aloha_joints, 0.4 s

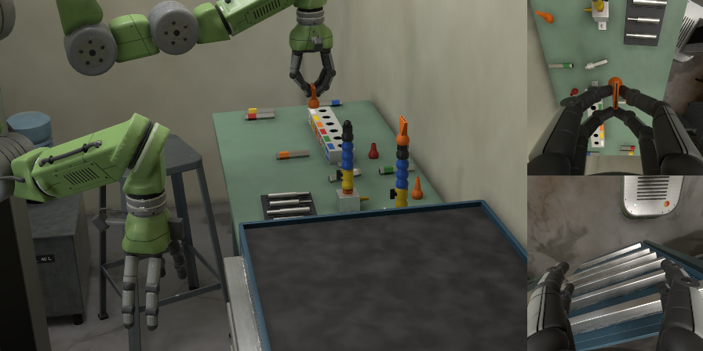R joints 17 -37 70 80 119 149 11, 383 -292 113, 0 0 -100, 0 100 0, 126, tips 18 -74 147, 18 74 147, -18 74 147, -18 -74 147. L joints 28 5 79 27 58 -146 49, 509 426 214, 0 1 -100, -95 -33 0, 4, tips 18 10 146, 18 -9 146, -18 -7 146, -18 4 146. Torso joints 808. Base. Camera 834 -1397 835, -22 89 -41, 98 22 -5
[0.487, 0.096, 1.379, 0.479, 1.010, -2.543, 0.861, 0.03, 0.018, 0.010, 0.146, 0.018, -0.009, 0.146, -0.018, -0.007, 0.146, -0.018, 0.004, 0.146, 0.304, -0.640, 1.215, 1.402, 2.071, 2.607, 0.196, 1.00, 0.018, -0.074, 0.147, 0.018, 0.074, 0.147, -0.018, 0.074, 0.147, -0.018, -0.074, 0.147, 0.808, 0.000, 0.000, 0.000]

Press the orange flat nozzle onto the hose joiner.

[0.307, 0.237, 1.391, 0.320, 1.008, -2.533, 1.035, 0.00, 0.018, -0.004, 0.139, 0.018, 0.012, 0.135, -0.018, 0.015, 0.134, -0.018, -0.018, 0.133, 0.305, -0.641, 1.216, 1.402, 2.072, 2.608, 0.195, 1.00, 0.018, -0.074, 0.147, 0.018, 0.074, 0.147, -0.018, 0.074, 0.147, -0.018, -0.074, 0.147, 0.808, 0.000, 0.000, 0.000]
